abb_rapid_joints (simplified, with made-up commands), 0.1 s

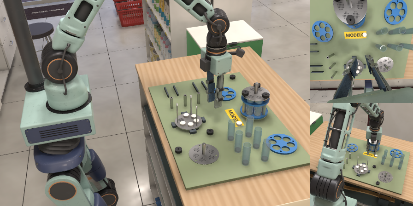R joints -2 31 -10 103 7 47 -26, 516 -55 131, 0 0 -100, 23 -97 0, 31. Torso joints 438. Base. Camera 148 -1032 832, 13 82 -56, 98 -20 -7
MoveAbsJ [-1.7,30.9,-10.4,102.8,7.2,47.3,-25.6], v10, fine, tool0;
g_MoveTo 31.4;
Set_torso [438.4];
Set_base [0.0,0.0,0.0];

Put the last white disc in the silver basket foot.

MoveAbsJ [0.5,33.3,-8.0,99.7,5.9,47.6,-33.6], v150, fine, tool0;
Set_base [-0.1,0.1,0.0];
